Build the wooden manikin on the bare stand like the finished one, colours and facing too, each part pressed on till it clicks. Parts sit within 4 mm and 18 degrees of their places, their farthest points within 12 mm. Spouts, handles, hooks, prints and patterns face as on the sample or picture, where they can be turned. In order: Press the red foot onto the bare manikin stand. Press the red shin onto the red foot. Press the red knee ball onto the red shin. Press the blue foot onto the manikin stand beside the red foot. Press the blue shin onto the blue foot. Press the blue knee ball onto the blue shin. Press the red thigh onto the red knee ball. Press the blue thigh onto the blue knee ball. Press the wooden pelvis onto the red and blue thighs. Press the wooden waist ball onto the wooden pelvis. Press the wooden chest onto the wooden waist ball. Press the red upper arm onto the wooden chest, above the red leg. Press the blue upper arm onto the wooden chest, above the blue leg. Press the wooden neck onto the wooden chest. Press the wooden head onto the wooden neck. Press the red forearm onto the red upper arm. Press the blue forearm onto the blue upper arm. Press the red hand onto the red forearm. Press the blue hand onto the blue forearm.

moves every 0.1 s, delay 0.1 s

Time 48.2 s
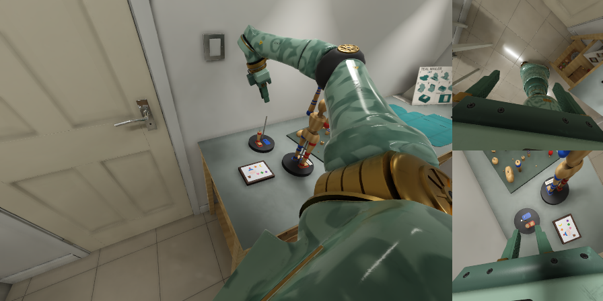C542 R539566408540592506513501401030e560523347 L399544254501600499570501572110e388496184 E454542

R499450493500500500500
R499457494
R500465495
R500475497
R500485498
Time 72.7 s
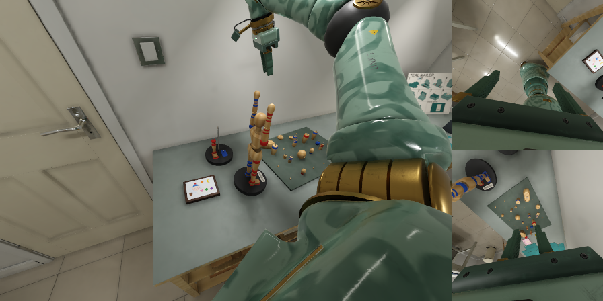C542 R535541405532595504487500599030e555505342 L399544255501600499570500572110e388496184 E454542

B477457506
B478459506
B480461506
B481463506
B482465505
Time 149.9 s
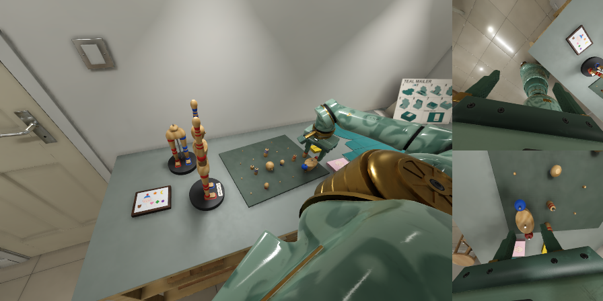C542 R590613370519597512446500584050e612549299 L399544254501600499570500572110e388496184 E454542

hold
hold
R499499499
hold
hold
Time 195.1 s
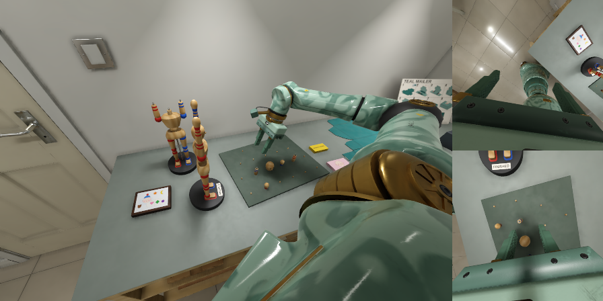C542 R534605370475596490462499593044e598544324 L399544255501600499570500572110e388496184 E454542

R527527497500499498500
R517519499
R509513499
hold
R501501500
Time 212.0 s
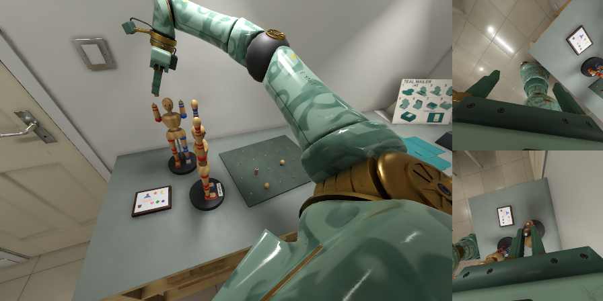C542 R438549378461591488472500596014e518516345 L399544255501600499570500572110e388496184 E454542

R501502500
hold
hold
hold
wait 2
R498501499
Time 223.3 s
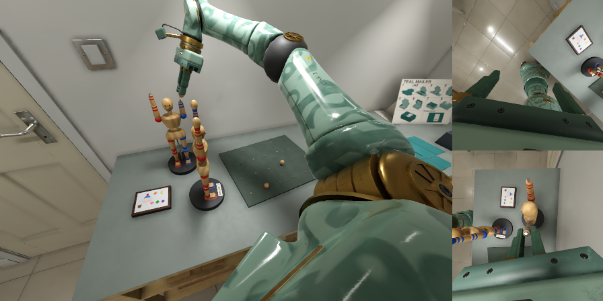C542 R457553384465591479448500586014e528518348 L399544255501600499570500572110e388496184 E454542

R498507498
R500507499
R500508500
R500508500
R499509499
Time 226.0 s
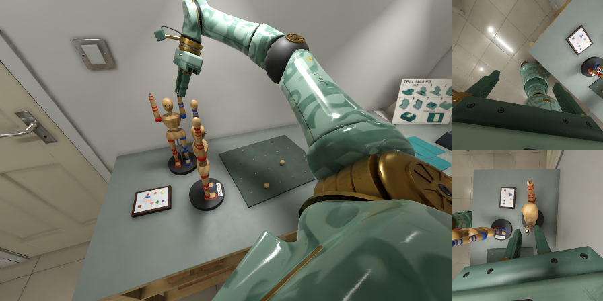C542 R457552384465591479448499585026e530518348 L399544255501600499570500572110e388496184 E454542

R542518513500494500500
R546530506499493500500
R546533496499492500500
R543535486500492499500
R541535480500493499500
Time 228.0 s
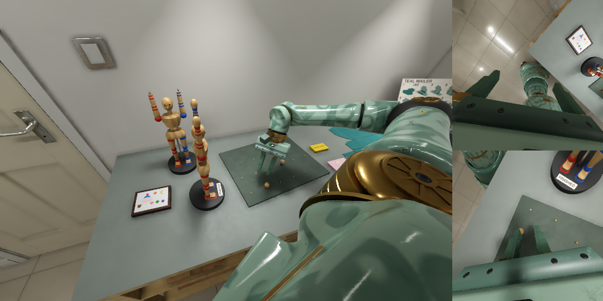C542 R533614346478591465414500552026e599541323 L399543254501600499570500572110e388496184 E454542

R507513494500498500500
R503507498
hold
hold
hold
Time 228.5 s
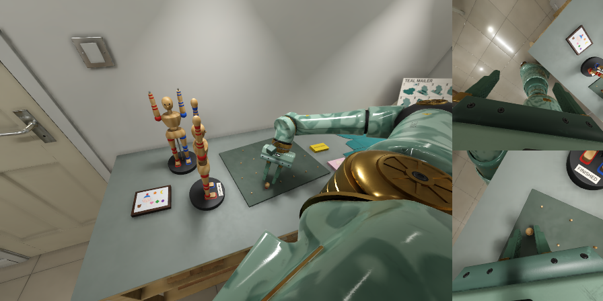C542 R538620342480591464413500549026e601541321 L399543254501600499570500572110e388496184 E454542

hold
R500503500
R500507500
R500512500
R500515501
R500513500
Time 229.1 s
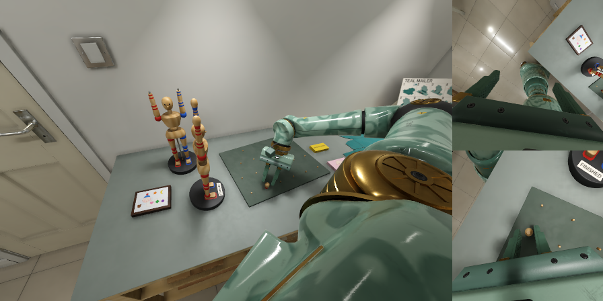C542 R538624342480591464413500549026e600542322 L399543254501600499570500572110e388496184 E454542

R500509500
hold
R500501500
hold
hold
R500499500500500500474
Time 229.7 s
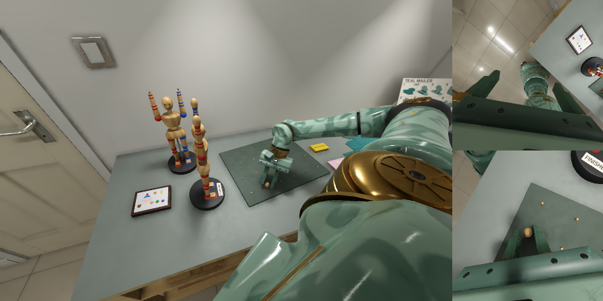C542 R538628342480591464413500549026e598542324 L399543254501600499570500572110e388496184 E454542

hold
hold
hold
R500497499
R501491499
R498481503500501500500
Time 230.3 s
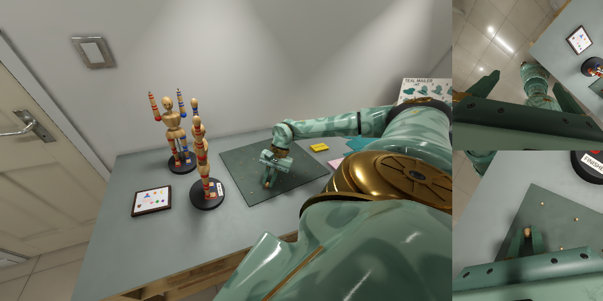C542 R538627342480591464413500549016e599542323 L399543254501600499570500572110e388496184 E454542

R492470509500503500500
R485462515500505500500
R480458521500507500500
R476457526500508500500
R475457527500508500500
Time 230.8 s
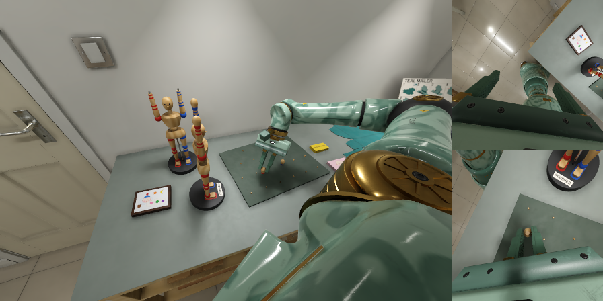C542 R531609350477591467417500556016e599541323 L399543254501600499570500572110e388496184 E454542

R474458527500508500500
R472459526500509500500
R469459524500509500500e477491521
R467460522500509500500e475489521
R465461518500509500500e473487520
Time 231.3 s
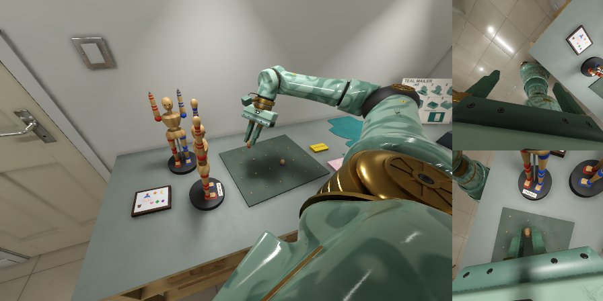C542 R518590362473591470426500567016e589539333 L399543254500600499570501572110e388496184 E454542

R463463516500509500500e472487519
R460464513501509500500e470485518
R458465510501509500500e468485517
R456466508500509500500e467485514
R455467506500509500500e464484512
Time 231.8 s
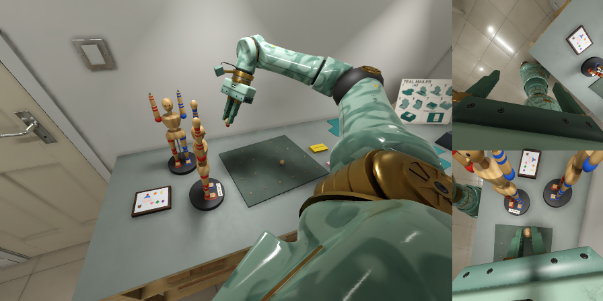C542 R495570371468591475439500579016e573532343 L399544255501600499570500572110e388496184 E454542

R454468505501509500500e463482510
R455469504501509500500
R455468503500509501500
R455469504500508501500
R454469504501508501500
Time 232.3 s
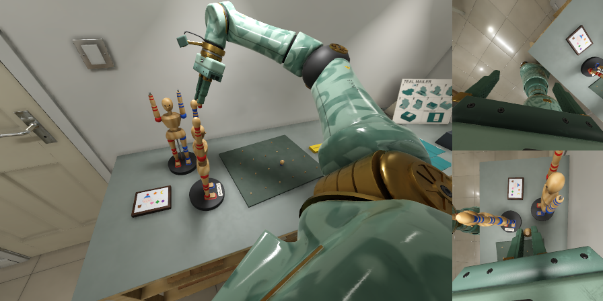C542 R471553374464591480453501588016e553522349 L399544255500600499570501572110e388496184 E454542

R454468504501509500500
R454469504501509500500
R454471505501509501500
R457478505501508501500
R462490504501507501500
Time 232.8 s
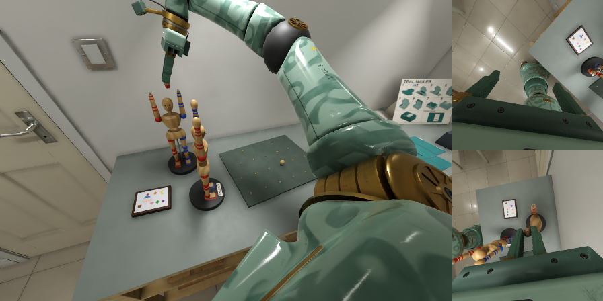C542 R447538377462591486467501594016e527512346 L399544255500600499570501572110e388496184 E454542

R473502503501505500500
R487509502500503500500
R497509501
hold
R501501500
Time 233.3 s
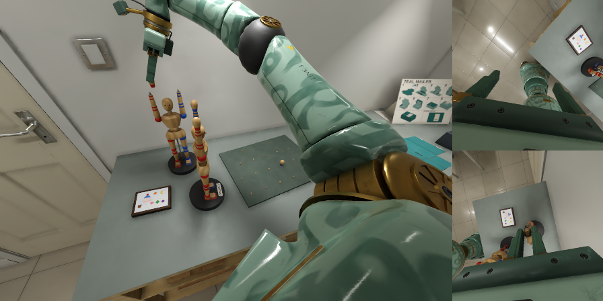C542 R437539378461591489473501596016e514511342 L399544255501600499570500572110e388496184 E454542

hold
hold
hold
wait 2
R497501499
R494502498501500500500
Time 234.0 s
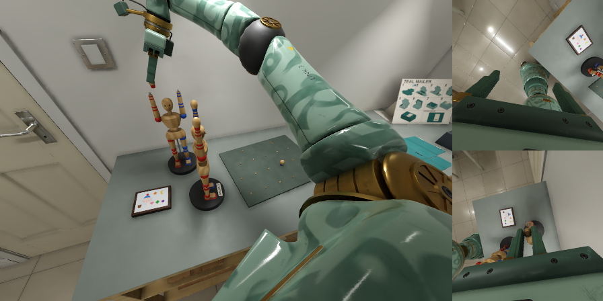C542 R437540378461591489473500596016e514512342 L399544255501600499570500572110e388496184 E454542

R491505497
R491506497
R494507498
R498506499
R500507500
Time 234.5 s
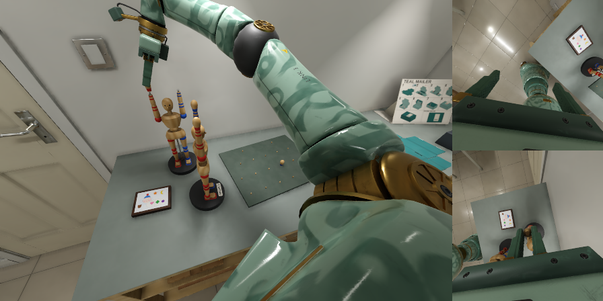C542 R434542377461591489473500596016e511513342 L399544255501600499570500572110e388496184 E454542

R501508500
R500508500
R500508500
R499510500
R499511501
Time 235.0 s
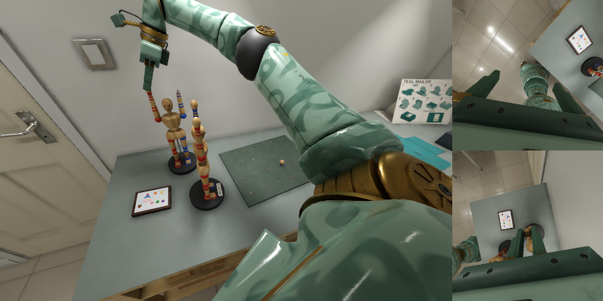C542 R433545377460591490473499596016e512515343 L399544255501600499570500572110e388496185 E454542

R499511501
hold
hold
R500506500
R500501499
R500501499
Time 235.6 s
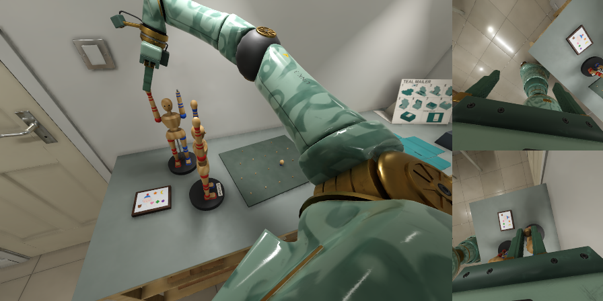C542 R433545377460591490473499596016e512515344 L399544255501600499570500572110e388496185 E454542

R500501499
hold
hold
R500501499500500500510
hold
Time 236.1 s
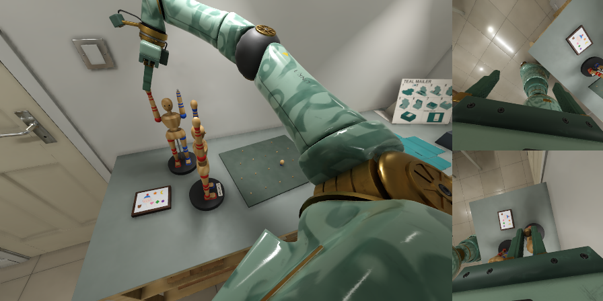C542 R433545377461591490473499596016e512515343 L399544255501600499570500572110e388496184 E454542

R501499499
R504493500
R510489500
R525489500500499499500
R541494500500498498500
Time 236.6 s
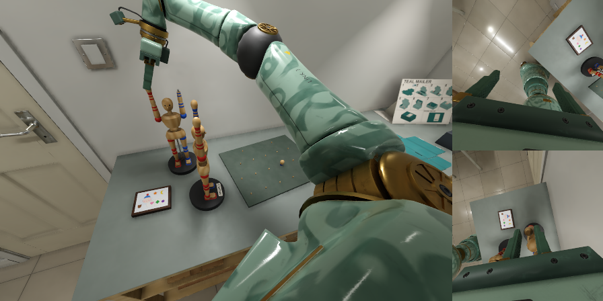C542 R435543377461591490473499596026e514514343 L399544255501600499570500572110e388496184 E454542

R553500500500497498500
R558506499500497498500
R559512499500497498500
R557516499500497498500
R555520499500496498500
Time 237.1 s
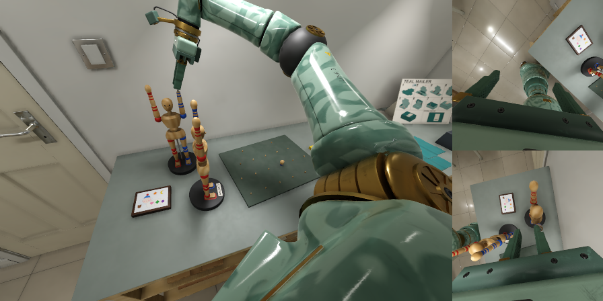C542 R460544376464593489469499595026e539516348 L399544255501600499570500572110e388496184 E454542

R554524499500496498500
R552529500500497498500
R550532500500497497500
R548535499500497497500
R546536499500497498500
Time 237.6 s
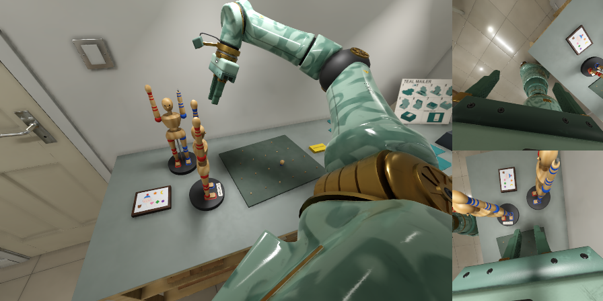C542 R487557376467594488464499593026e565525346 L399544255501600499570500572110e388496184 E454542

R545537500500497498500
R544537500500497498500
R545537500500497498500
R545537499501497498500
R544537499501497498500
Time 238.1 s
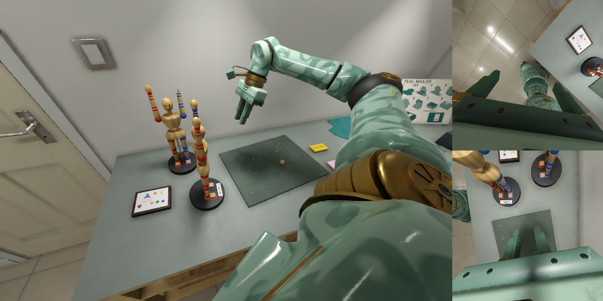C542 R511577376471595487459500591026e583535338 L399544255501600499570500572110e388496184 E454542

R544537500501497498500
R544537500501497498500
R545537500501497498500e518510481
R544536500500497498500e516511481
R544536500501497499500
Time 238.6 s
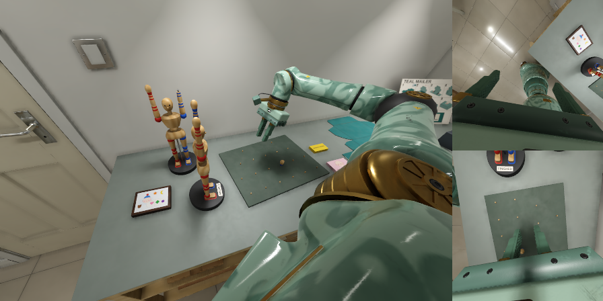C542 R532594376475596487454499589026e595541327 L399544255501600499570500572110e388496184 E454542

R543536500501497499500
R543536500501497498500
R537533500501498498500
R529529500
R518521500501499499500
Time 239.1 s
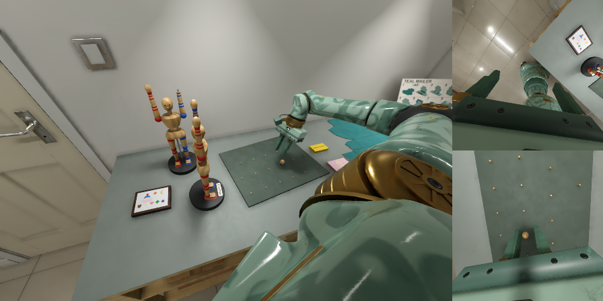C542 R557615375478597487449500586026e601544320 L399544254501600499570500572110e388496184 E454542

R510514500
R504507500
hold
hold
hold
hold
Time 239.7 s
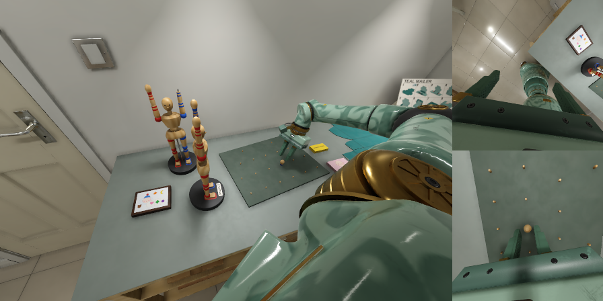C542 R562622375479597487448500585026e601544320 L399544254501600499570500572110e388496184 E454542

R500503499
R501507499e499504500
R501512499
R501514500
R500512500
R500508499
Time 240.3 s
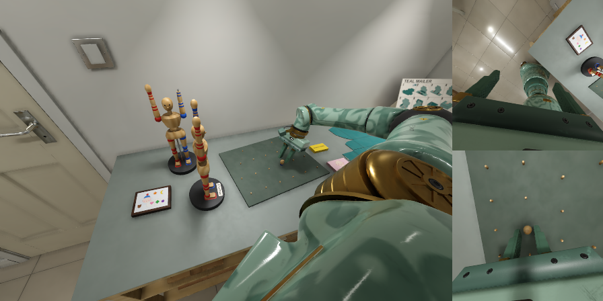C542 R563626375479597487448500585026e600545321 L399544254501600499570500572110e388496184 E454542

R500504499
hold
hold
R501500500500500500474
hold
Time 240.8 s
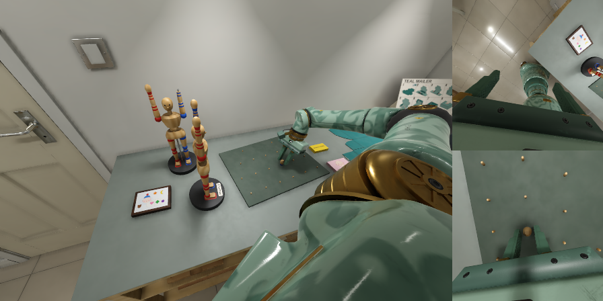C542 R563628375479597487448500585026e600545322 L399544254501600499570500572110e388496184 E454542

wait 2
R500498499
R500493499
R498486500
R490476501500501500500
R481468501
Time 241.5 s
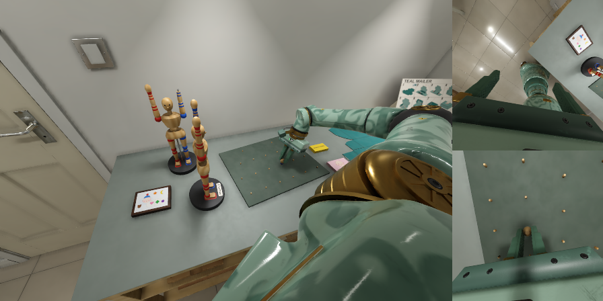C542 R562626375479597488448500585016e601545321 L399544254501600499570500572110e388496184 E454542

R471463502500502500500
R463462502499503500500
R459463503499503500500
R458465503500503500500
R457465503500503500500
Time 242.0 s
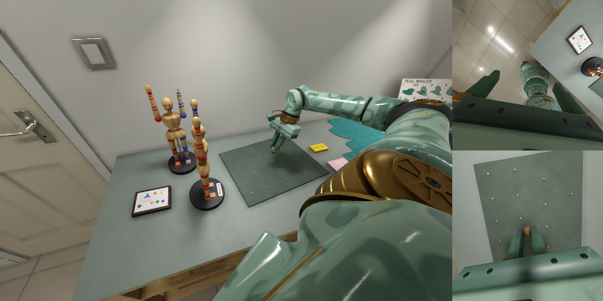C542 R547608376479597488452500587016e598542324 L399544254501600499570500572110e388496184 E454542

R457464503500503500500
R457464504500503500500
R458464503500503500500
R458464503500503500500
R458464503500503500500e472486521
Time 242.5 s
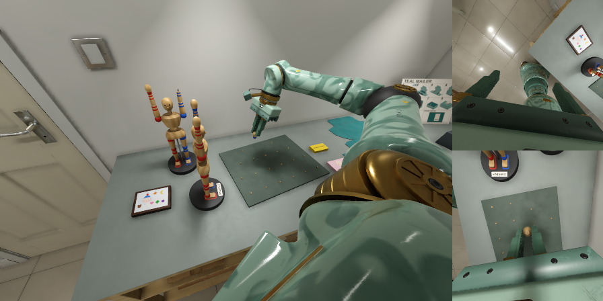C542 R526591378478597489456500590016e588538334 L399544254500600499570501572110e388496184 E454542

R458464503500503500500e470483520
R458464503500503500500e468482518
R458465503500503500500e465482515
R458465504501503501500e464479513
R457464504501503501500e462478511
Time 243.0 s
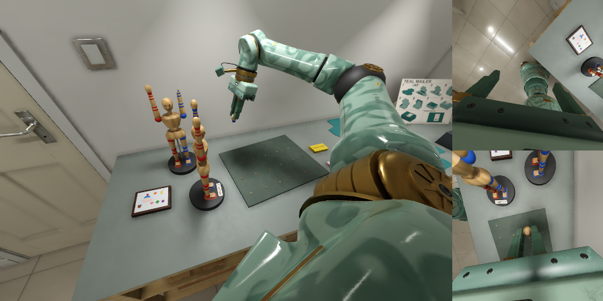C542 R502571381478597490462501592016e571530344 L399544254501600499570501572110e388496184 E454542

R457463503501503500500
R458464502500503500500
R458464503500503500500
R458465503500503500500
R459466503501503501500
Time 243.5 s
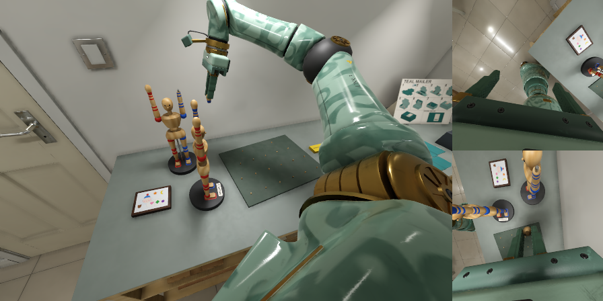C542 R479552383478597491467501594016e549518348 L399544255500600499570501572110e388496184 E454542

R463471503501503501500
R469478502501503500500
R478487502
R487496501
hold
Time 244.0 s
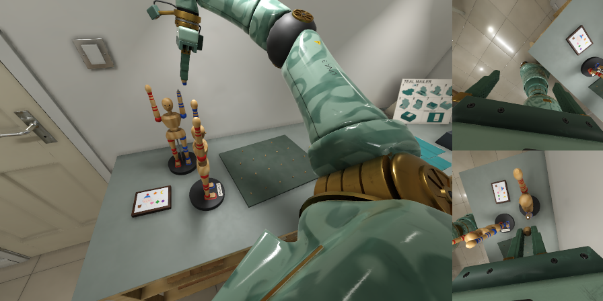C542 R461540384477597493471500596016e527509345 L399544255500600499570500572110e388496184 E454542

R499500500
hold
hold
R501500500
hold
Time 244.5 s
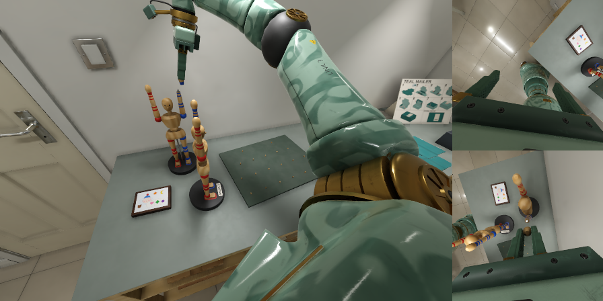C542 R460540385477597493471500596016e525509344 L399544255501600499570500572110e388496184 E454542

hold
hold
R497501498500500501500
R494502497
R491505497500500502500
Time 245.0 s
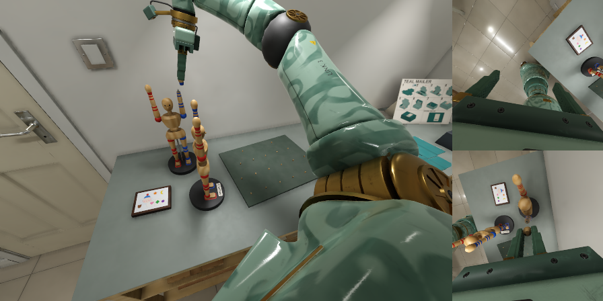C542 R459540385477597493471500596016e525509345 L399544255501600499570500572110e388496184 E454542

R490507497
R494507498
R498506498
R500507499
R500508500
